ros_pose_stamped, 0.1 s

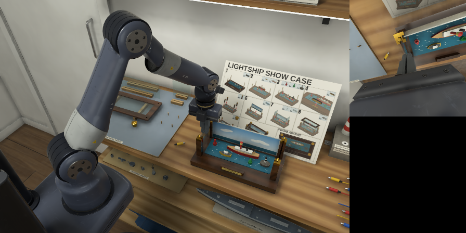R 473 -216 109, -1 0 -100, 3 -100 0, 2. Base. Camera -258 -539 877, 64 40 -66, 48 -88 -6
pose: {position: {x: 0.4729, y: -0.2161, z: 0.1090}, orientation: {x: 1.000, y: 0.014, z: -0.004, w: 0.002}}
gripper: {position: 0.0019}
base: {forward: 0.0000, left: 0.0000, turn_left: 0.000}

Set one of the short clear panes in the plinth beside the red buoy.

pose: {position: {x: 0.4737, y: -0.2162, z: 0.1064}, orientation: {x: 1.000, y: 0.014, z: -0.004, w: 0.002}}
gripper: {position: 0.0169}
base: {forward: 0.0001, left: 0.0000, turn_left: 0.000}
